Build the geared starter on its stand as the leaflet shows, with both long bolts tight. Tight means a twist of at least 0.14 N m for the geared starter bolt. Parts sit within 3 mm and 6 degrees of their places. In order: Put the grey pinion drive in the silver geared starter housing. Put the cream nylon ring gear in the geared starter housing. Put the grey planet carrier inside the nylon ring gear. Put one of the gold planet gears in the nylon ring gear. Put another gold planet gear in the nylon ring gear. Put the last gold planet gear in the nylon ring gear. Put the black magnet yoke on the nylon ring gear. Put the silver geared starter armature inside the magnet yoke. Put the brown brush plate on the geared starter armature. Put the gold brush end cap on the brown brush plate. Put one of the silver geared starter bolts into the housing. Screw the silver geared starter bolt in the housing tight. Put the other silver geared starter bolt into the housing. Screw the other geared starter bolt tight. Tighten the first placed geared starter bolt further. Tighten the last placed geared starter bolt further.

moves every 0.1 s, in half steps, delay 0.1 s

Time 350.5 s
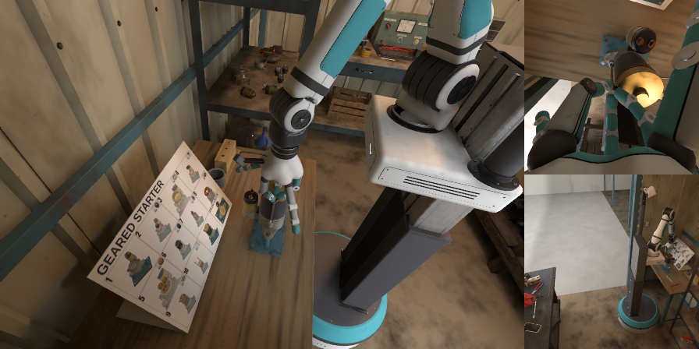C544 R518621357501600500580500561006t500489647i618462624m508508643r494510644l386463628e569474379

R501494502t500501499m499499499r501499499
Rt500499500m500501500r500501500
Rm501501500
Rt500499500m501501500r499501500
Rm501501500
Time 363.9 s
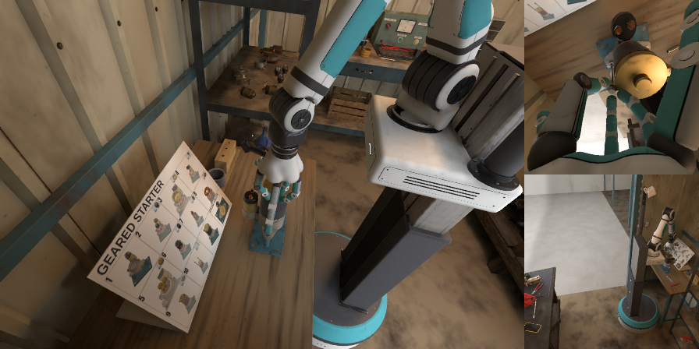C544 R518621357500600500599499512019t500482646i613463629m510514646r490515646l387464629e569473379

R501502502m501500501
hold
Rm502501502
Rt500508500i499500500m500499501r503496500l501500500
Rt500513496m497495500r507491494
Rt500515494m494490494r507491494l501500500
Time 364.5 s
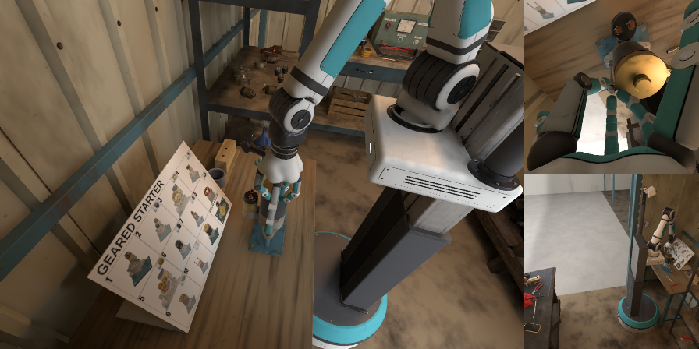C544 R518621357501600501599499512017t500484647i612464629m509514646r490514646l388464629e569474378

Rt500516491r506491494
Rt500516490r506491493
Rm495493495
Rt500515491m494492494
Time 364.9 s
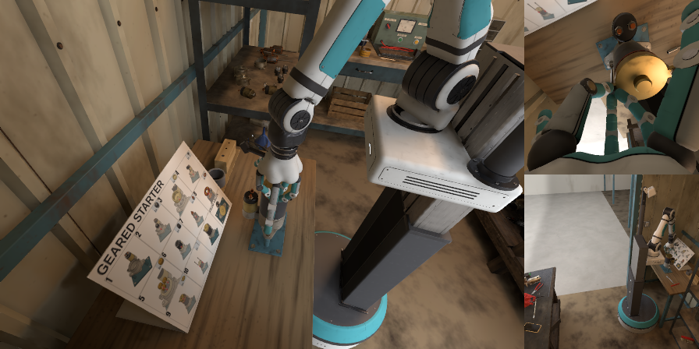C544 R517622357500600500599500512006t500492645i611464630m508510644r493510644l390464630e569474378

hold
Rr507491493
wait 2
R505500502500542500500
R505500502500586500500
R505500502500604500500
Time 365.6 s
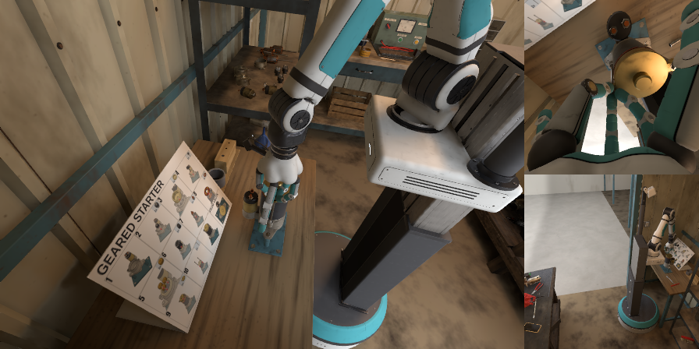C544 R517622357500600500600500491006t500492645i611464630m508510644r493510643l390464630e569474378

R505500502500606500500
R504500500500606500500
R504500500500606500500
R504500500500606500500
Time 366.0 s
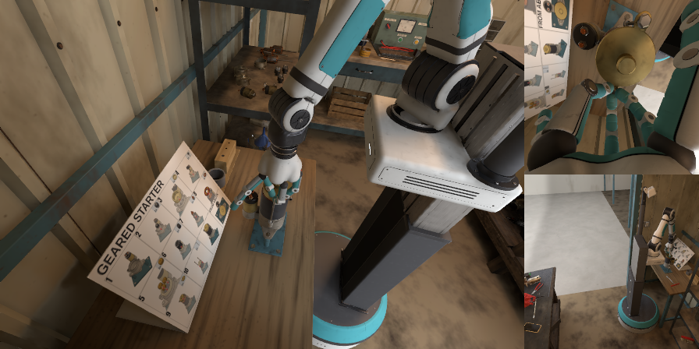C544 R517622357500600500564500423005t500492645i611464630m509510644r494509642l390464630e569474379

R507502501500606500500
R510502503499606498500r502496498
R514502503499606498500
R516502502498606496500t500512493m489491493r503496496
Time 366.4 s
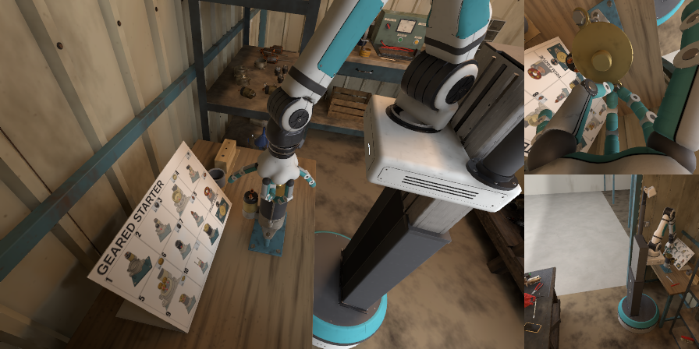C544 R516621357499600500492499400002t500491646i611464630m510511645r498504639l390464630e569474379

R520502501498606496500m494492494r503496496
R521502498500608496500
R516502496499606498500
R510502494499606498500
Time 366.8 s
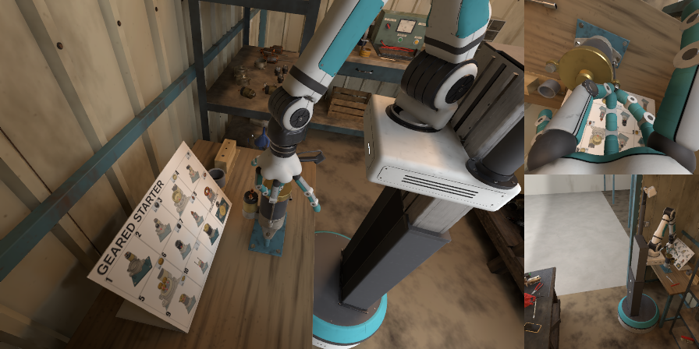C544 R517621358499600500418499443000t500493645i611464630m505511644r496504639l390464630e570473379

R508502493499606498500t500508495
R505502491498606501500
R503502490498606501500
R498502490498606501500
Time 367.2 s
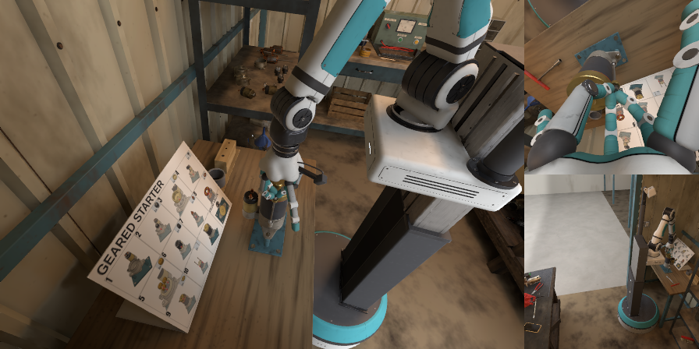C544 R518621358500600501400500508001t500493645i611464630m505512644r496504639l390464630e570473379

R496502491498606501500
R494500491499604503500
R493500492499604503500
R491500493499606503500
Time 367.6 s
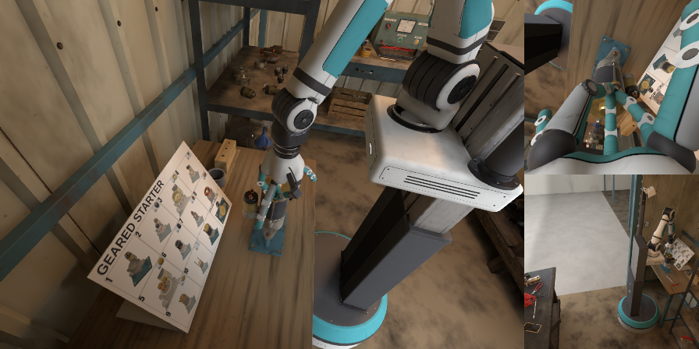C544 R519622358500600501434500575000t500493645i611464630m504511643r496503639l390464630e570473379

R490500496499606503500
R490500497499604503500
R488500498499604503500
R489500500499606503500
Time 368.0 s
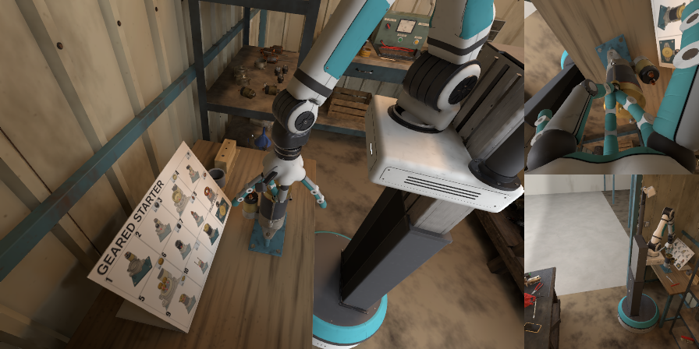C544 R519622356501600501516499599000t500492645i611464630m505511643r496503638l390464630e569474378

R488500503499606503500
R490500506498606501500
R490500508500578500500
R493500509501536502500
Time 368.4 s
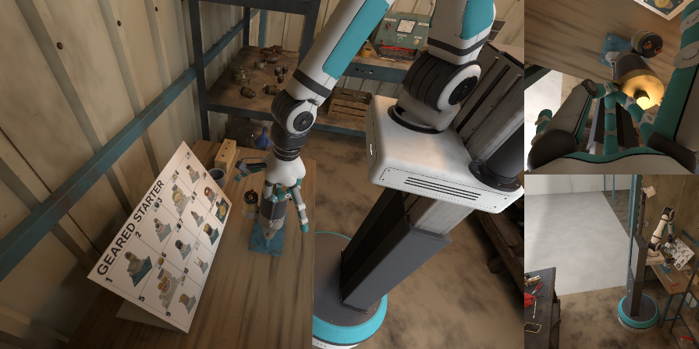C544 R519622356501600500573500568001t500492645i611464630m504511643r495502638l390464630e569474378

R495500509501510502500
Rt500509495
Rt500508495
R496496510t500504498m499496498r503499499l499500499
R496492510t500501500i500501500m501500500r500501500l499500500
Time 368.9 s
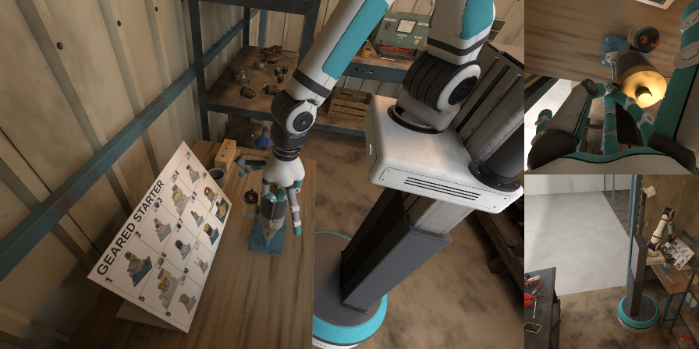C544 R519622356500600500579500561001t500492646i611464630m504511643r495502639l390464630e569474378

Rt500500499i500500499m501501500r500501500l499500500
R497496508i500499500l501500500
Rt500501498i501499499m501502500r501502500
Rt500500499r499502500
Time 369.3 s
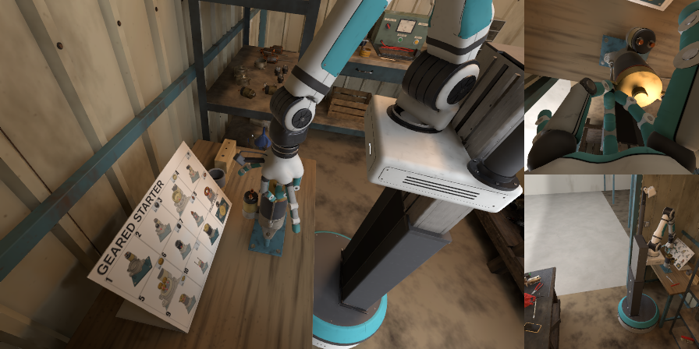C544 R518621357500600500579500561004t500489647i609464631m505512643r494503639l389464630e570473379

Rt500499499r499502500
Rr500501500
Rm499499500r501499500
Rm499498500
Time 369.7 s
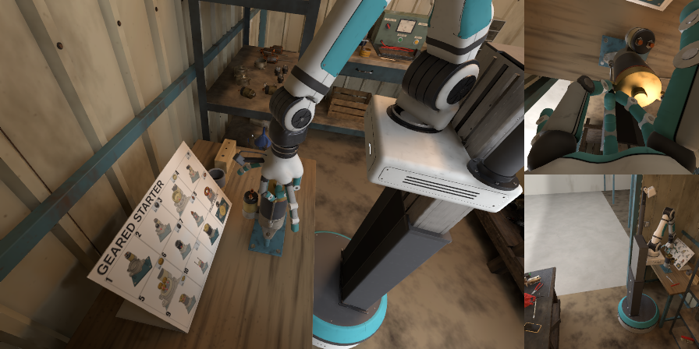C544 R518621357500600500579500561007t500487645i610464630m505513643r493504639l392465632e570473379

Rr502498500
R503498501500472500500
R503498501500430500500
R501498502500402500500t500496501i502500499m502501501r498505503l498499499
R501498502500394500500t500495501i501500500m503502502r497508506l499500500
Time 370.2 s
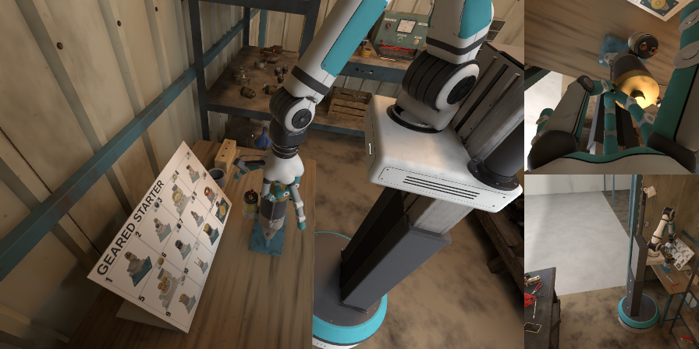C544 R518621357500600501562499579004t500488645i610464630m505512643r495502639l392465632e570473379

R503498501500394500500m504502502r496510506l497499499
R503500501500394500500i501500500r496510507l497499498
R503502503500394500500r495511506l498499499
R502502504500394500500r495512507l499500499
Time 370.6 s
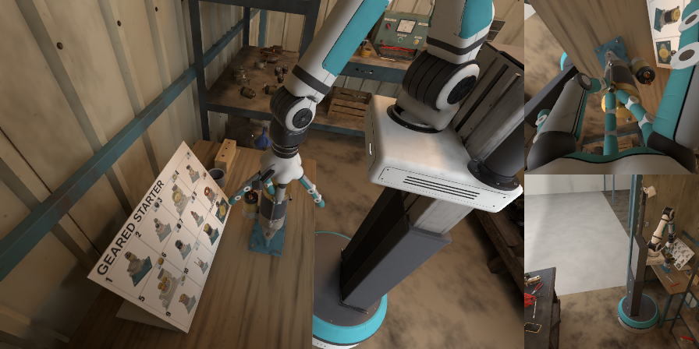C544 R518620357500600501487499599012t500483646i612464630m509513645r493506641l389464630e570473379

R502502504500394500500
R501498502500394500500m501501501r499501501
R503498501500394500500r500499499
R503498501500394500500
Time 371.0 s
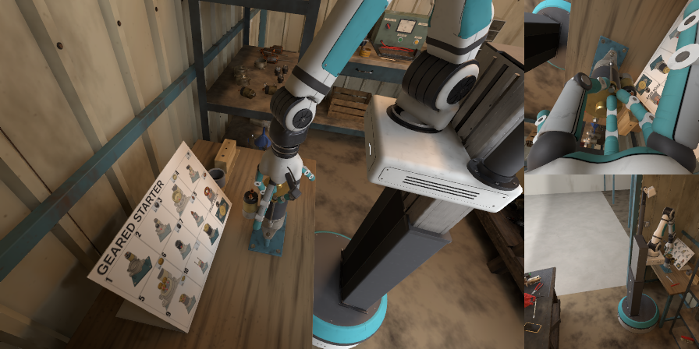C544 R518621357500600500420499560019t500483646i612464629m509514646r489516647l388464629e570473379

R503498501500394500500
R501498502500394500500m501500500
R501500502500394500500
R503500501500394500500
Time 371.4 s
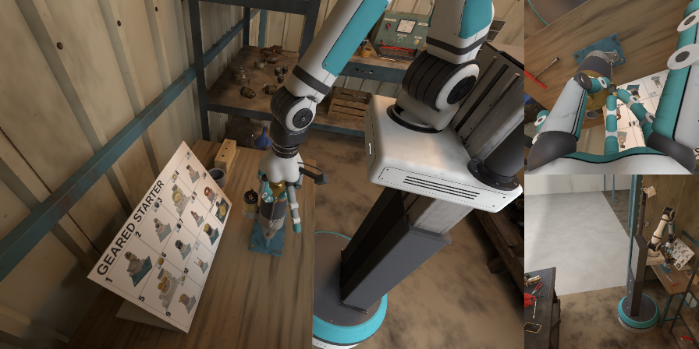C544 R518621357499600500401500485019t500483646i612464629m510514646r489514646l388464629e570473379

R503498501500394500500
R503498501500394500500
R501498502500394500500
R501498502500394500500
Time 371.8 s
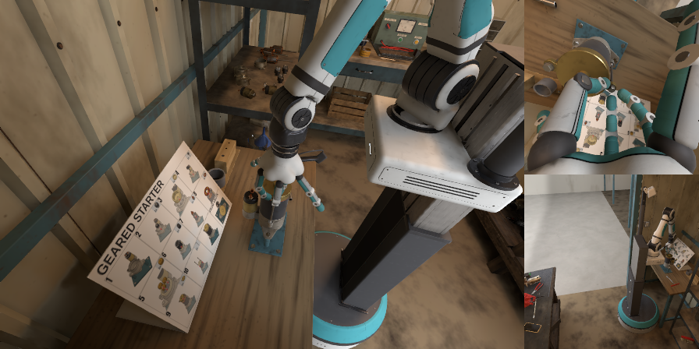C544 R518621357500600500442500419019t500483646i612464629m511514646r489514646l388464629e570473379

R503498501500394500500
R503498501500394500500
R503498501501394502500
R503498503501394502500
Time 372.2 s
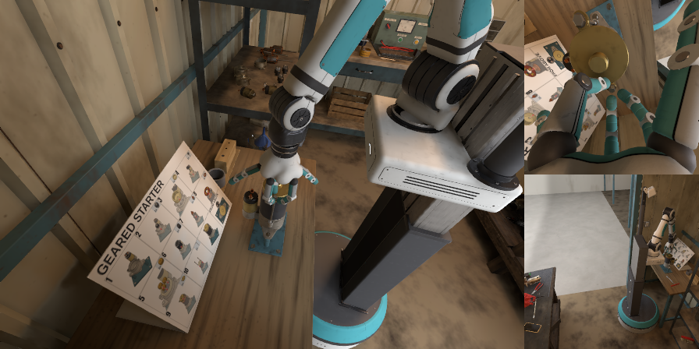C544 R518621357501600500518499402019t500483646i612464629m511514646r489514646l388464629e570473379

R503500503500422500500
R503504501500464500500
R501506502
R503504501t500499501
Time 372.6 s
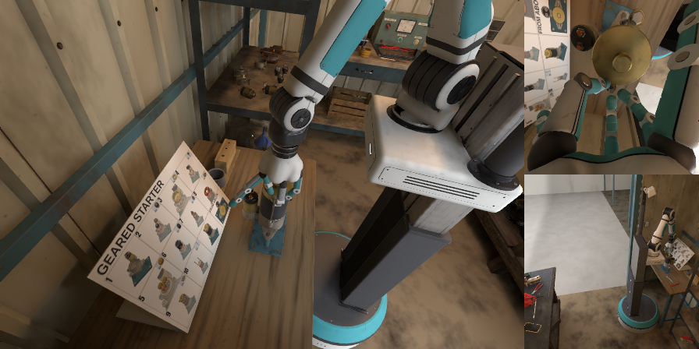C544 R518621357500600500567500426019t500483646i612464629m511514646r489514646l388464629e570473379

Rt500498501
hold
Ri502499498m499499500r501499500
Ri502499497m494492496r506492496l501500500
Rt500508500i502499497m493491494r507491494
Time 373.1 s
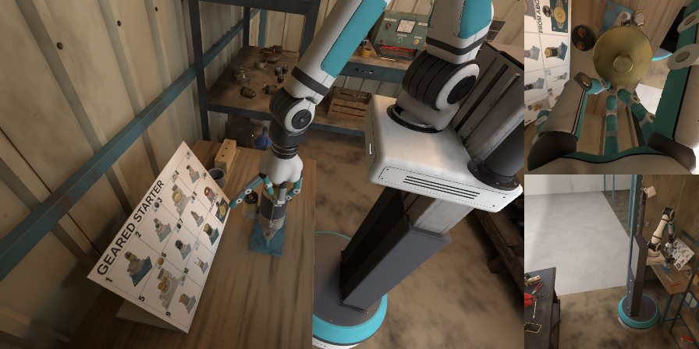C544 R518621357500600500567500426018t500484645i613463629m510514646r490514646l388464629e569473379

Rt500511498i501500499m493491494r507491494
Rt500510497i498501501m493491493r507491493
Ri498501502m493492493r507492493
Rr507493493
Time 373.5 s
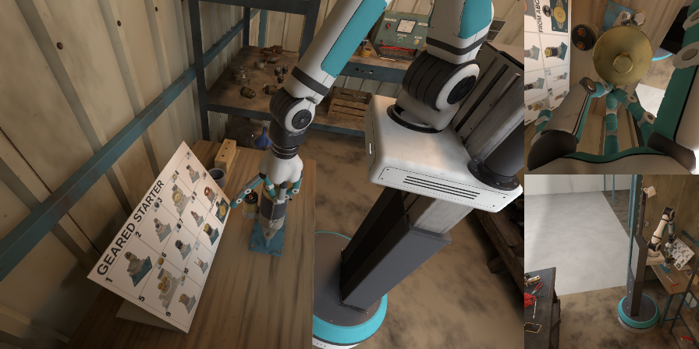C544 R518621357500600500567500426003t500489646i613463628m506507643r494507642l390464630e570473379

Rr507494494
Rm493496496r507495496
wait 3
R501506502500510500500
R501506502500546500500
R502506504500584500500
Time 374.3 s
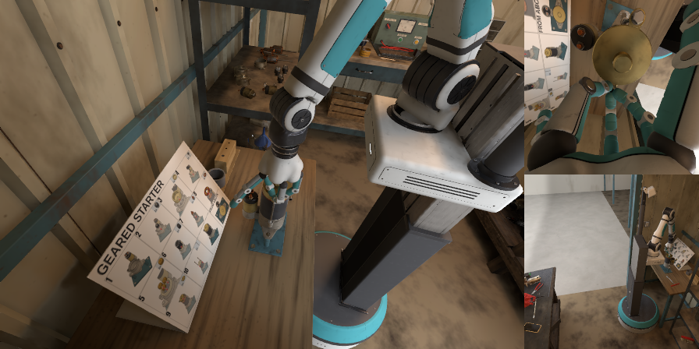C544 R518621357500600500566500425002t500489646i612464629m507506642r494506642l390464630e569473379

R503506503500604500500
R503506503500610500500
R503506503498610501500
R503506501498608501500
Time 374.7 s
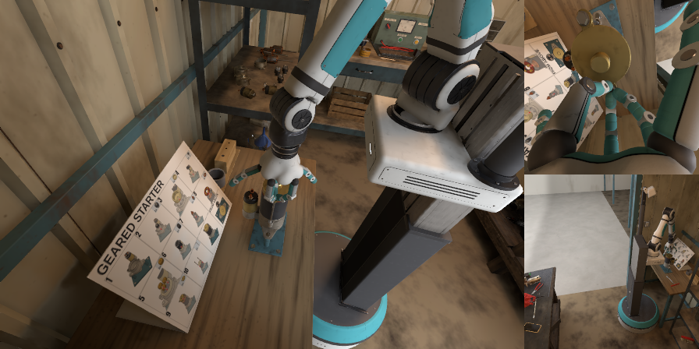C544 R518621357500600500502500400002t500489646i612464629m507506642r494506642l390464630e570473379

R503506501499608498500
R503506501499608498500
R503506501500610500500
R503506501500610500500
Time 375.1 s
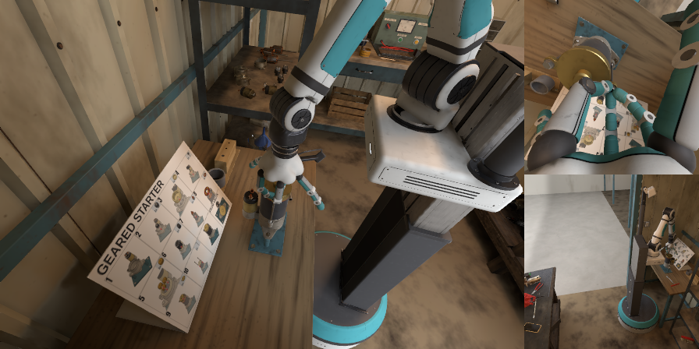C544 R518621357500600500430500428002t500489646i612464629m507506642r494506642l390464630e569473379

R503506501498608501500
R503506501498608501500
R501506502500610500500
R503506501500610500500
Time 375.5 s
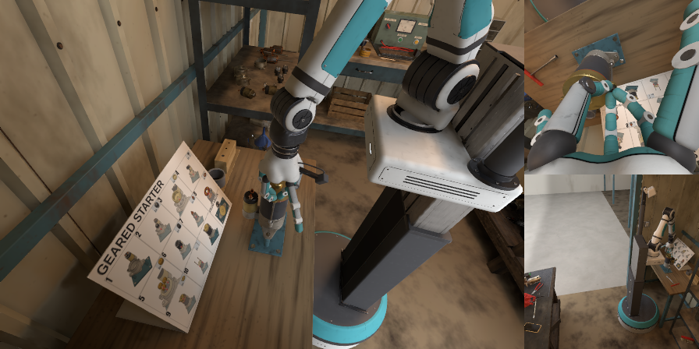C544 R518621357499600500400499500002t500489646i612464629m506505641r494506642l390464630e570473379

R503506501498608501500
R503506501498608501500
R501506502500608500500
R500506500500608500500
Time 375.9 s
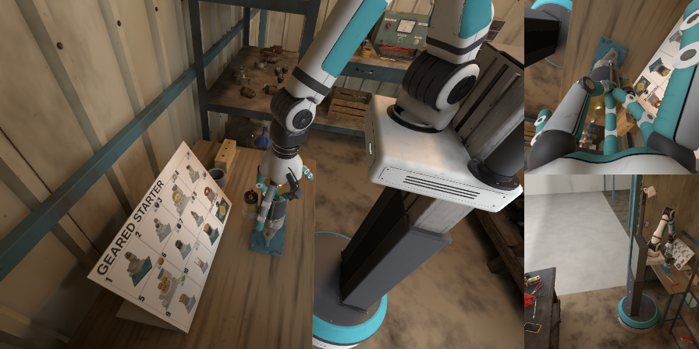C544 R518621357499600500430499572002t500488646i612464629m506505641r494505641l390464630e570473379

R500506500500608500500
R501506502498610501500
R501506502498610501500
R500504500500608500500
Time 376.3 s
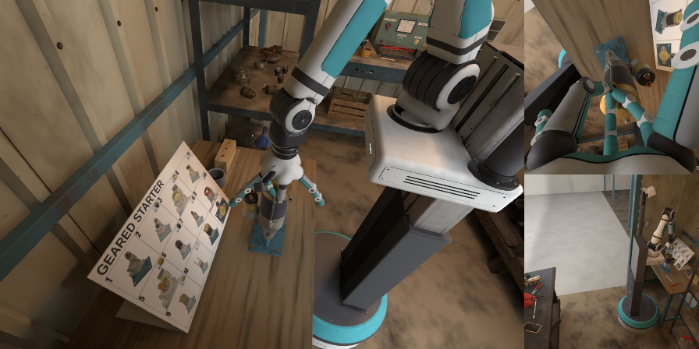C544 R518621357500600501503499600002t500488646i612464629m506505641r494505642l390464630e569474378

R500504500500608500500
R501506502500602500500
R501506502500564500500
R501506502500524500500
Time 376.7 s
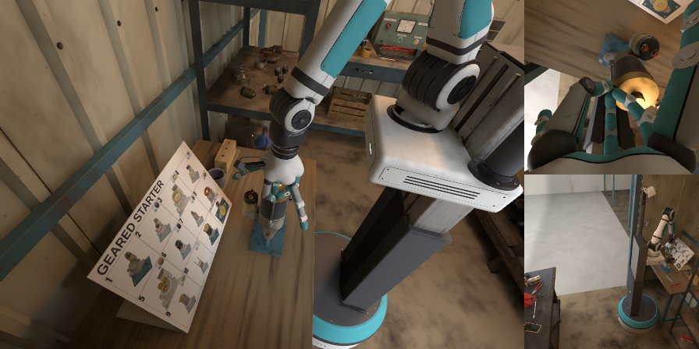C544 R518621357501600500572499570002t500489646i612464629m506506642r494506642l390464630e569474378

hold
Rr506496497
R501504502t500505498m495497497r504497498
R501500502t500502499m498499499r501499499
R501496502t500499500m501500500r500500499l500499500
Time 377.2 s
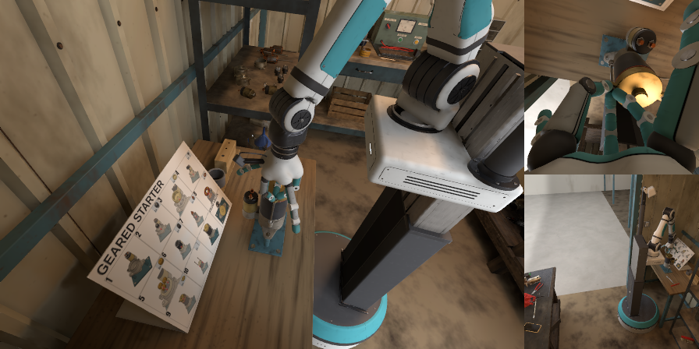C544 R518621357501600500578499562003t500489646i612464629m506506642r494506642l390464630e569474378

R501496502m500501500r500501500l500499500
Rt500498500m500501500r500501500l500501500
Rm500501500r500501500l500501500
Rt500495500m502505502r498505502l499500500
Ri501500500m503506503r498506503l498499499
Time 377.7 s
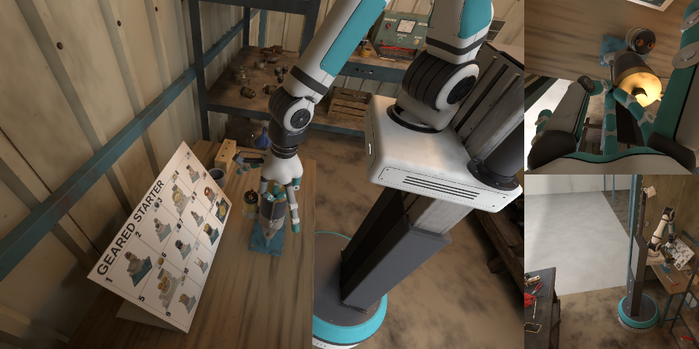C544 R518621357501600500579499562006t500487646i612464629m507507642r492507642l390464630e570473379

Rm502506503r498505503
Rm502504503r498504503
hold
R503498501500494500500
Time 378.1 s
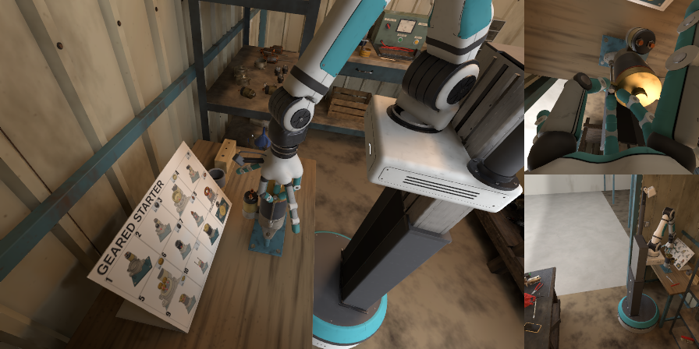C544 R518621357501600500579499562017t500483646i613464629m510513646r490513646l388463629e570473379

R503498501500458500500
R503498501498418501500
R503498501498400501500r500501500
R502498504500396500500
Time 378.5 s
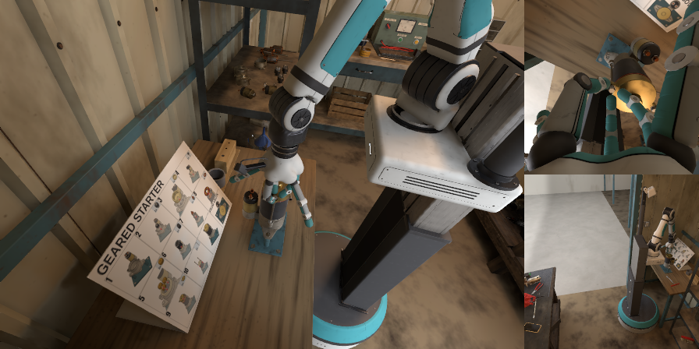C544 R518621357500600500548500588019t500483646i613464629m511514647r489514646l388463629e570473379

R502498504501396502500
R503500501500396500500
R503500501500396500500
R501498502500396500500
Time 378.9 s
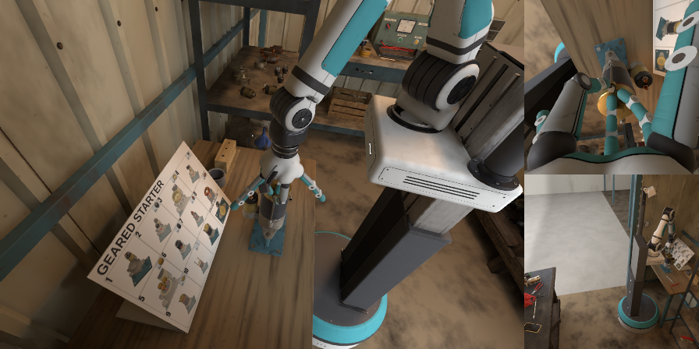C544 R518621357500600501472499596019t500483646i613464629m511514647r489515646l388463629e570473379

R503498501500396500500
R503498501500396500500
R503498501500396500500
R501498502500396500500
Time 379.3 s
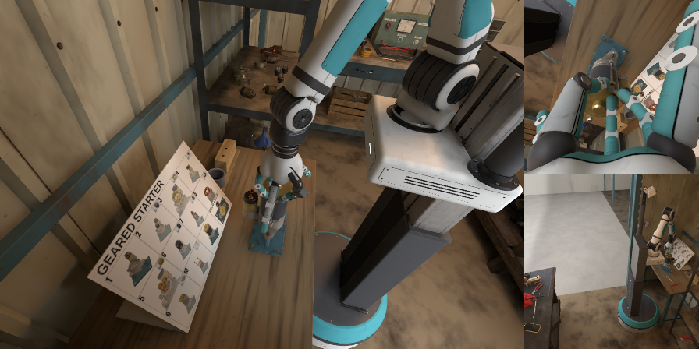C544 R518621357500600500408500540019t500483646i613464629m511514647r489515646l388463629e570473379

R501498502500396500500
R503498501500396500500
R503498501500398500500
R503500501500398500500
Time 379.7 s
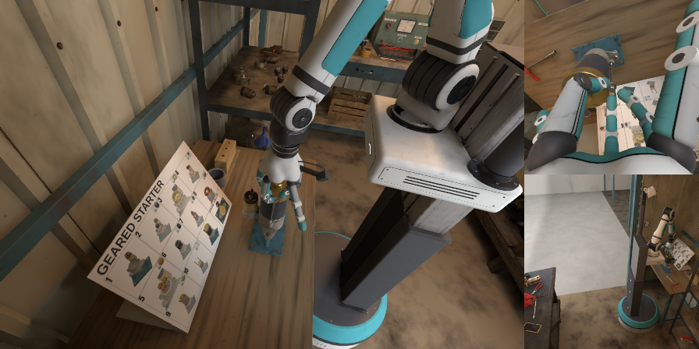C544 R518621357500600500404500473019t500483646i613464629m511514647r489515646l388463629e570473379

R501500502500396500500
R501498502500396500500
R503498501500396500500
R503498501500396500500
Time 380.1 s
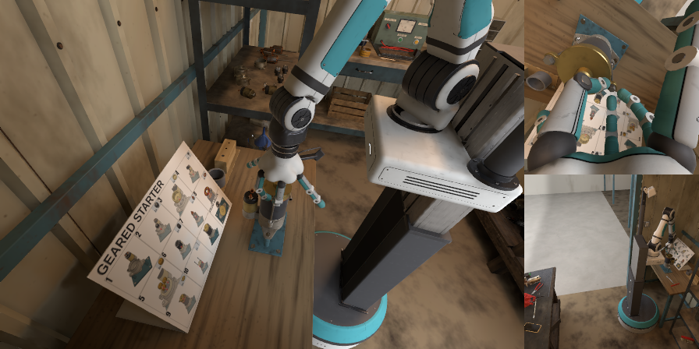C544 R518621357500600500451500413019t500483646i613464629m511514647r489515646l388463629e570473379

R503498503500396500500
R503498503500396500500
R503498501500396500500
R501498502500396500500
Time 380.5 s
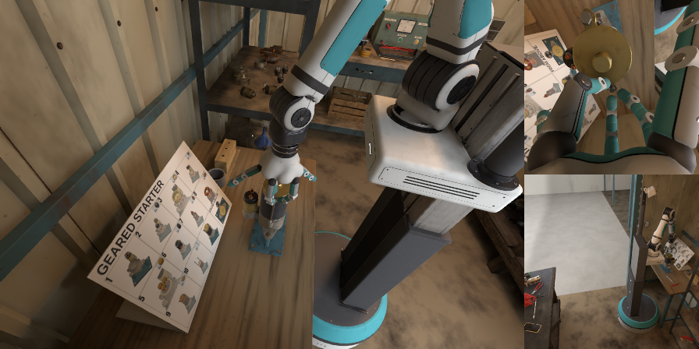C544 R518621357500600500526500404019t500483646i613464629m511514647r489515646l388463629e570473379

R501498502500396500500
R503498501500396500500
R503498501500396500500
R503500503500398500500
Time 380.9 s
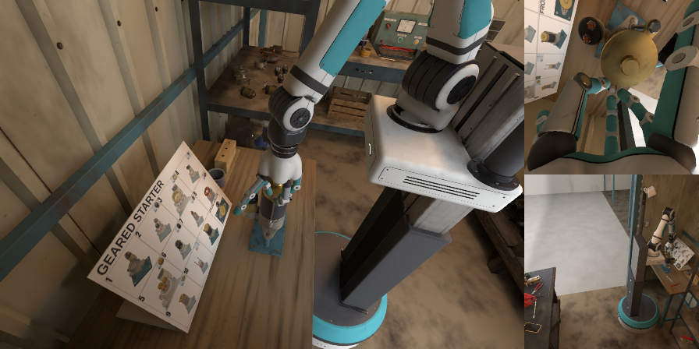C544 R518621357501600500587499450019t500483646i613464629m511514647r489515646l388463629e570473379

R503500503498398501500
R503500501498424501500
R503504501501464502500
Rm500501500
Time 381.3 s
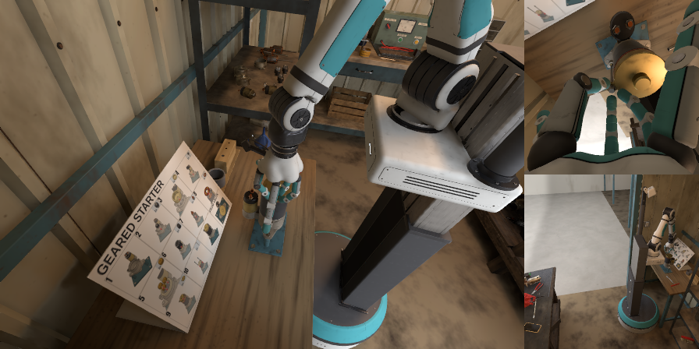C544 R518621357501600500599499511019t500483646i613464629m510514646r489515646l388463629e570473379

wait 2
Rt500501500m500500501r501499500
Rt500504500m498498501r503496500
hold
Rt500504500m498497501r503496500
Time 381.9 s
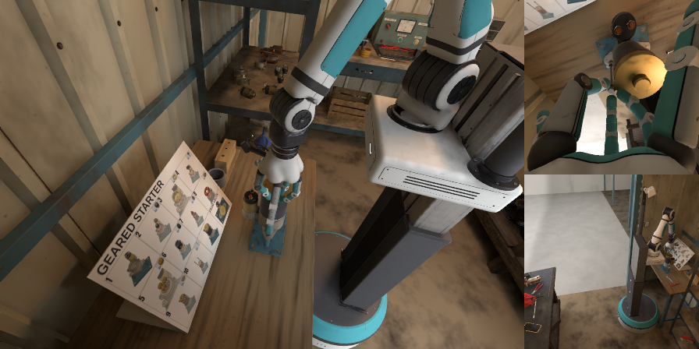C544 R518621357500600501599500512016t500484646i613464629m509513646r490514647l388463629e569473378

Rt500504500m498497501r503496500
Rt500502500m499499501r501499500
Rt500508495i499500501m496495496r505494495l502501502
Rt500517488i496501504m491488490r510486489l504501503
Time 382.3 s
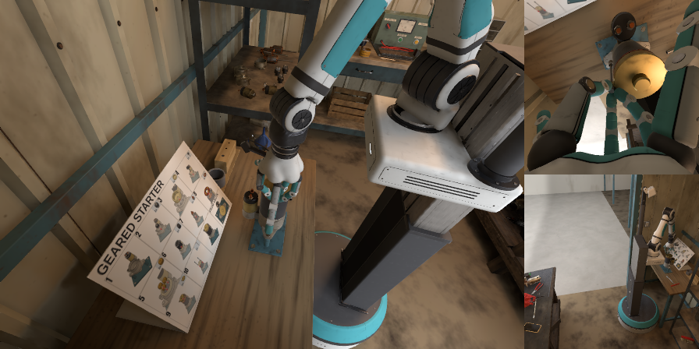C544 R518621357500600501599500512008t500488647i613464629m507509646r493510647l388463629e570473378

R501504502t500522483i493502506m488484486r513482485l506502505
R501502502t500518487i493502506m490486488r511485488l506502505
Rt500508496i494502505m492490492r509490492l506502504
Rt500506496i495502504m495494496r506494495l505502504
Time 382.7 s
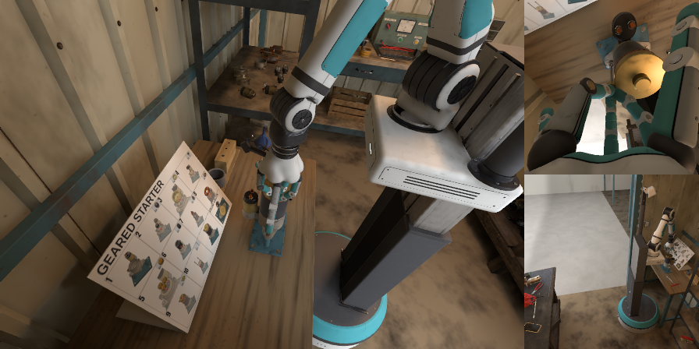C544 R518621357500600501599500512000t500495642i607465634m505506643r494506644l393465634e570473379

Rt500502499i497501502m497497498r504497497
Rt500498501i500500499m499500500r502500499
Rt500497502m500501501r502501500l500500501
Ri505498495l492497493
